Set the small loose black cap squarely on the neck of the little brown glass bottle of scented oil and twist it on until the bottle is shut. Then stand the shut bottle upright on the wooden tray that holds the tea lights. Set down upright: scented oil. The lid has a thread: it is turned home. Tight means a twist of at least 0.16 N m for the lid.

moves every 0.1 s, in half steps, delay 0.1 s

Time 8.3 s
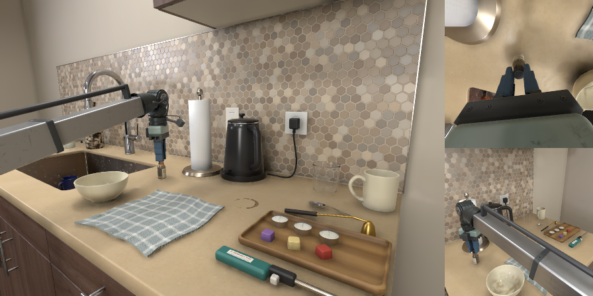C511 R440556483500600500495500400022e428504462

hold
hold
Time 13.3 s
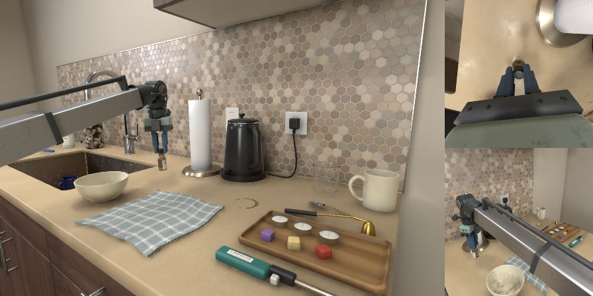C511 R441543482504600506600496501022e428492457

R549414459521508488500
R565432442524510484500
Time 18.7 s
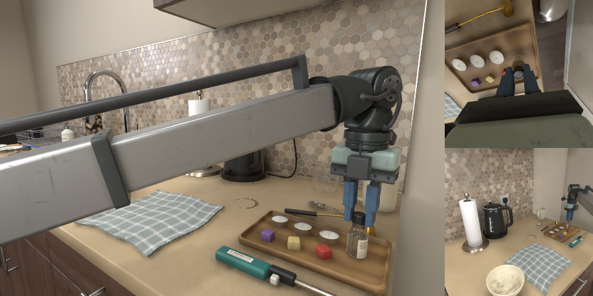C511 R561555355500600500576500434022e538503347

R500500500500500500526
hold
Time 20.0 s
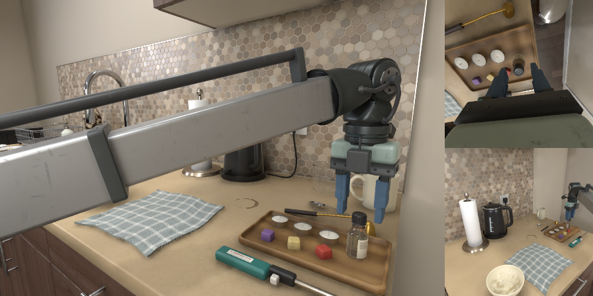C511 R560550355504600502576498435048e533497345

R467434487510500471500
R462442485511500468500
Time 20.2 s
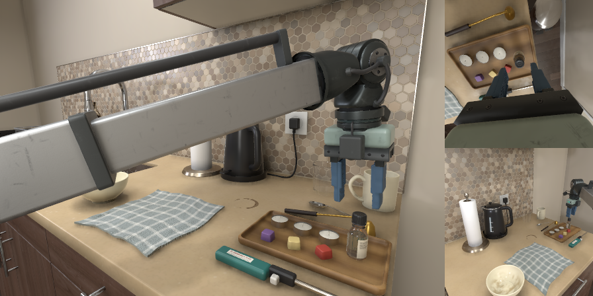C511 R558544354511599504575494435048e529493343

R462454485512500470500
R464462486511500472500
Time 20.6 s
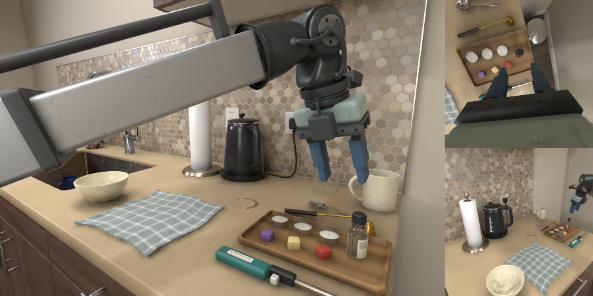C511 R549532351535593513573482434048e506487335

R489490496503500492500
hold
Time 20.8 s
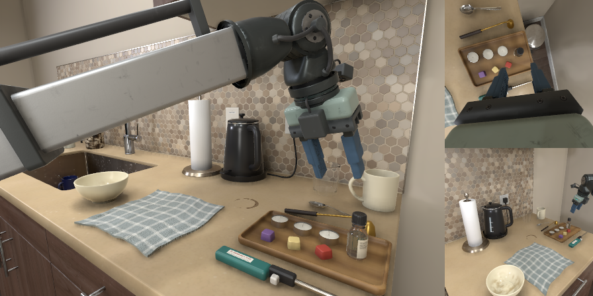C511 R547531350539591515572480433048e502487333

hold
R500500500500500500500
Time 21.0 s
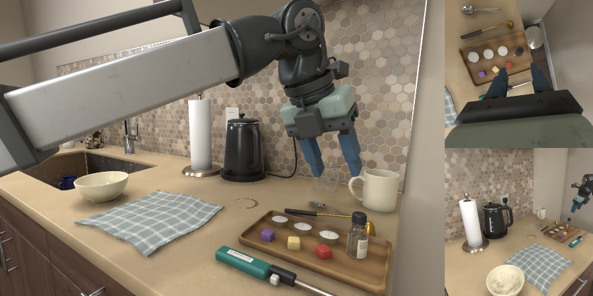C511 R547531350540591515572479433048e502487334

hold
hold
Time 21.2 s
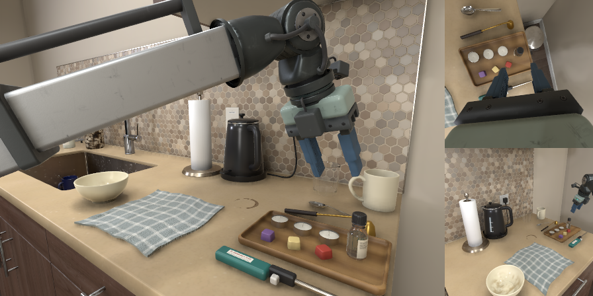C511 R547531350540591515572479433048e502487334

hold
hold
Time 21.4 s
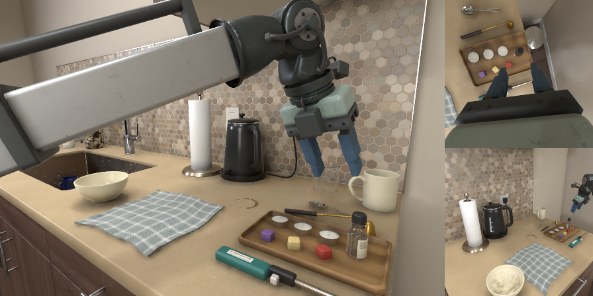C511 R547531350540591515572479433048e502487334

hold
hold
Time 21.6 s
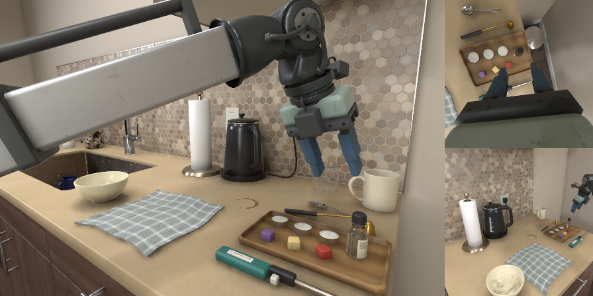C511 R547531350540591515572479433048e503487334

done
